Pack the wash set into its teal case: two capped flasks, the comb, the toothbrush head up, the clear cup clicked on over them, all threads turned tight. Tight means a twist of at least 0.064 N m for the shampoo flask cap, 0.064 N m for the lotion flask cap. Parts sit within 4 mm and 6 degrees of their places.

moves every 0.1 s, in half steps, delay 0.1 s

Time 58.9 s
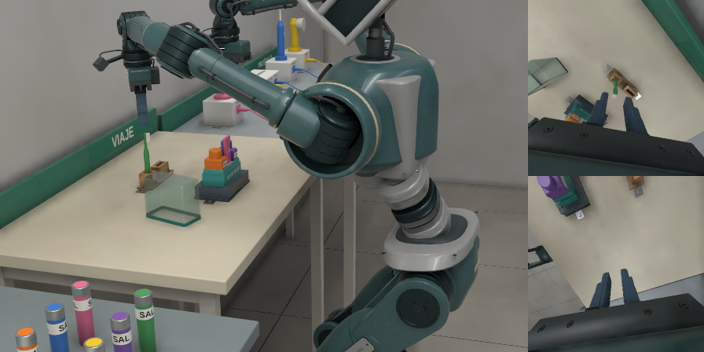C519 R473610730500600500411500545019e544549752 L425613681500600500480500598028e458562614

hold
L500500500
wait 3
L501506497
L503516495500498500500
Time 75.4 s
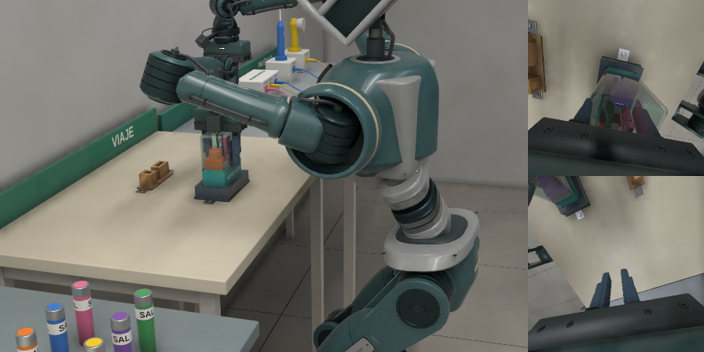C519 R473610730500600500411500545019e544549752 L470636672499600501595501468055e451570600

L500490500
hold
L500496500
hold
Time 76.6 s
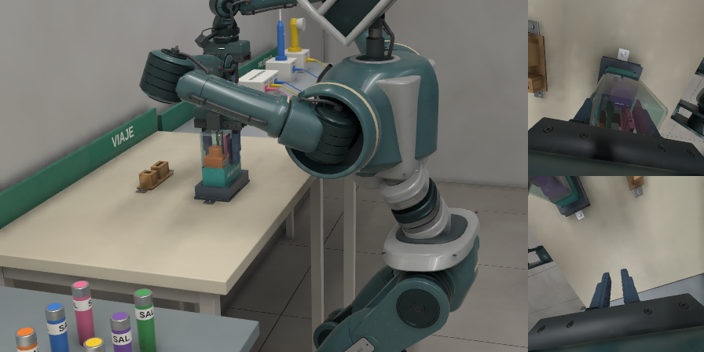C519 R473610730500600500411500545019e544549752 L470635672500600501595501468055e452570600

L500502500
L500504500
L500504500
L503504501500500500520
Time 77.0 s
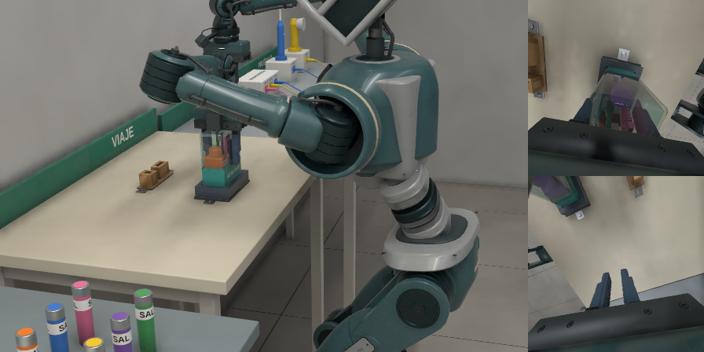C519 R473610730500600500411500545019e544549752 L470635672500600501595501468055e452570600

hold
L500502500
hold
hold
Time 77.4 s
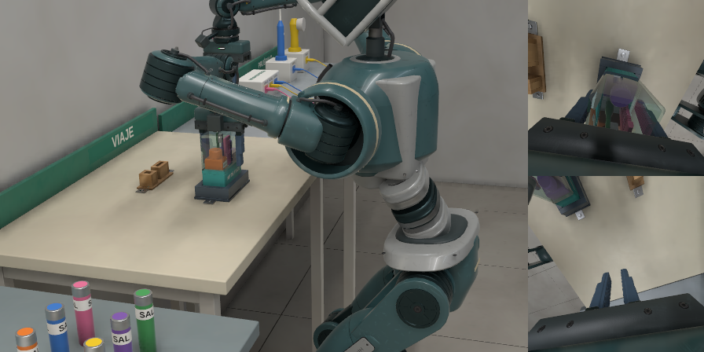C519 R473610730500600500411500545019e544549752 L470636673499600501595501468074e451570601

hold
hold
hold
L500482500
L500460500
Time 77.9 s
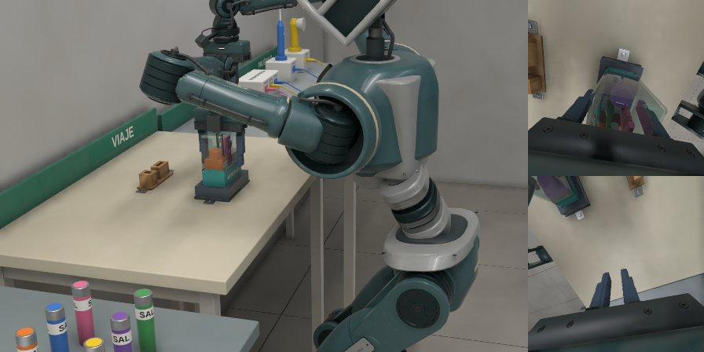C519 R473610730500600500411500545019e544549752 L470636673500600501595501468075e451570601

L500422500
L499394498
L497374484e525446479
L492376465
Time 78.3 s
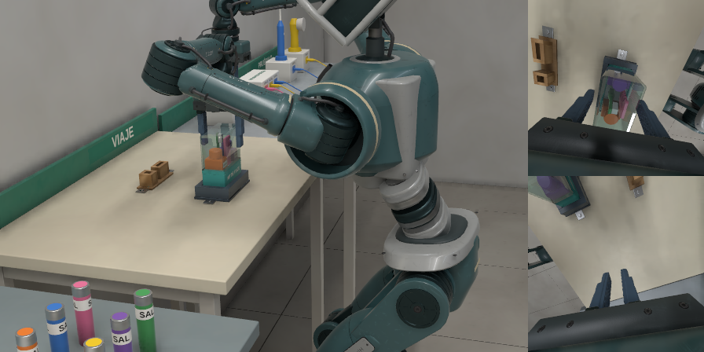C519 R473610730500600500411500545019e544549752 L470621672500600501595501468075e454565599

L485390425
L478414389
L475448367
L475480369e517524380
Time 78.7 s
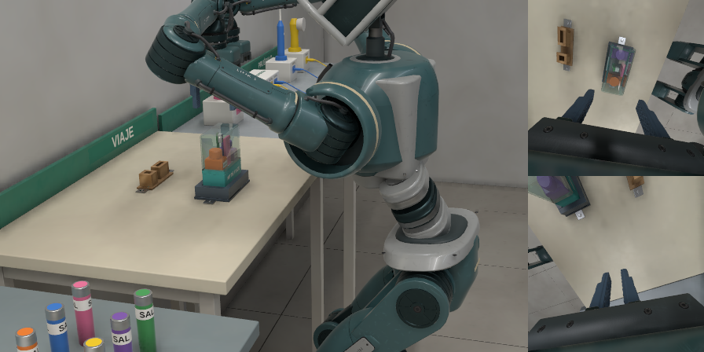C519 R473610730500600500411500545019e544549752 L467599658499600501595501468075e458558585

L482502401497500499500e516524408
L487510437
L492518471
L497522491
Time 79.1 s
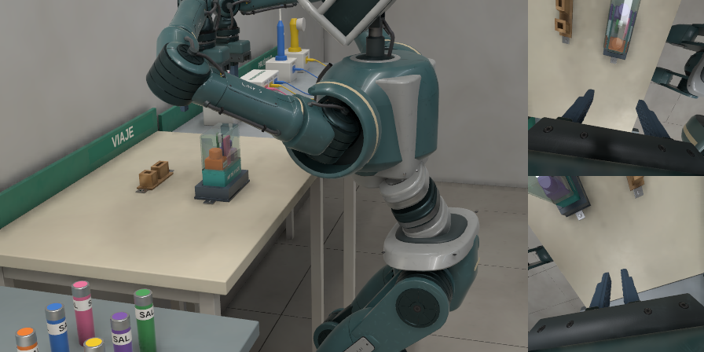C519 R473609730500600500411500545019e544549752 L464597637500600501595501468075e461563565

L500516500
L500506500498500501500
L500502500
hold
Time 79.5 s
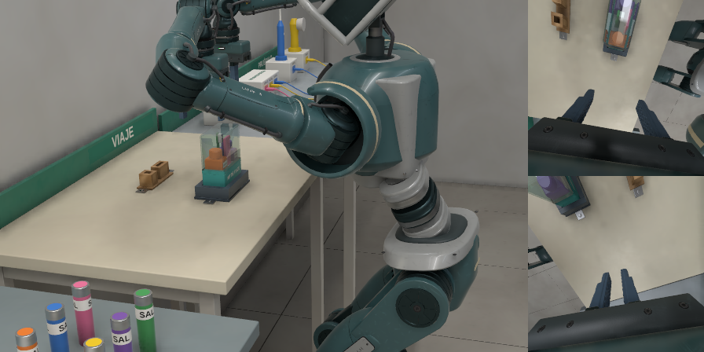C519 R473610730500600500411500545019e544549752 L463600636500600500595500468075e461564564

hold
hold
hold
hold
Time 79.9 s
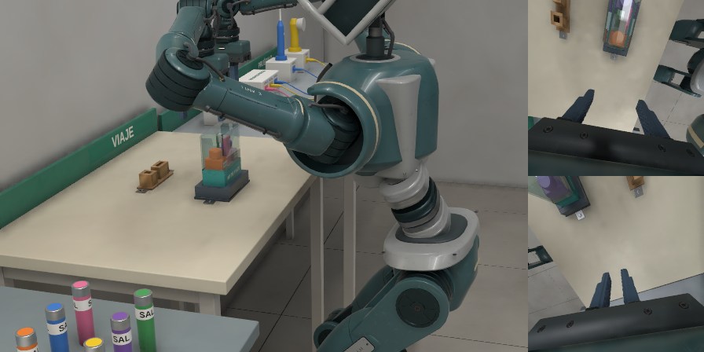C519 R473610730500600500411500545019e544549752 L463600636500600500595500468075e460564564

hold
hold
hold
hold
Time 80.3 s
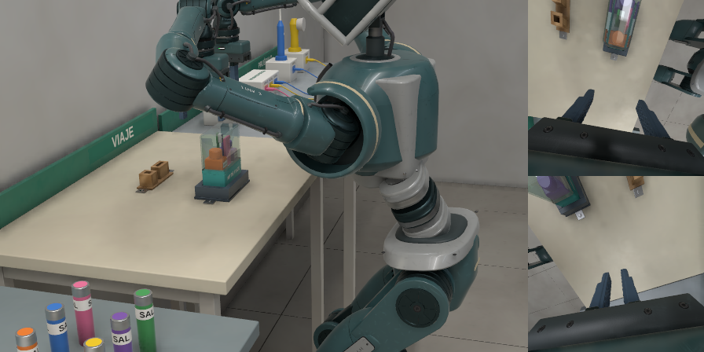C519 R473610730500600500411500545019e544549752 L463600636500600500595500468075e460564564

done
